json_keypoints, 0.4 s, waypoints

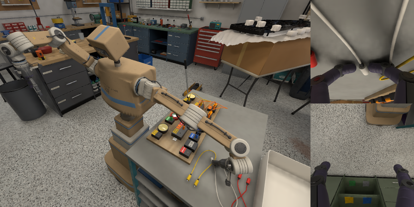R 430 -290 1114, 2 0 -100, 0 100 0, 126, tips 0 -74 146, 0 74 147. L 23 762 830, -47 -15 -87, 31 -95 0, 21, tips 0 19 129, 0 -18 130. Base. Camera 563 708 1551, -64 -48 -60, -61 80 0
{"right": {"points": [427.1, -290.1, 1233.7, 429.6, -363.3, 1113.8, 429.8, -217.2, 1113.6], "thumb": [0.0, -74.4, 146.1], "index": [0.0, 73.7, 146.7]}, "left": {"points": [79.1, 780.5, 934.5, 29.3, 742.8, 830.1, 16.8, 781.5, 830.0], "thumb": [0.0, 18.9, 129.2], "index": [0.0, -18.4, 129.8]}, "base": [0.0, 0.0, 0.000]}

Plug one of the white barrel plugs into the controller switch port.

{"right": {"points": [427.0, -289.7, 1233.7, 429.5, -362.9, 1113.8, 429.7, -216.8, 1113.6], "index": [0.0, 73.6, 146.7]}, "left": {"points": [75.3, 778.0, 933.7, 26.1, 739.6, 829.1, 13.1, 779.6, 829.0], "thumb": [0.0, 19.2, 130.2], "index": [0.0, -18.9, 131.0]}, "base": [0.2, 0.1, 0.000]}
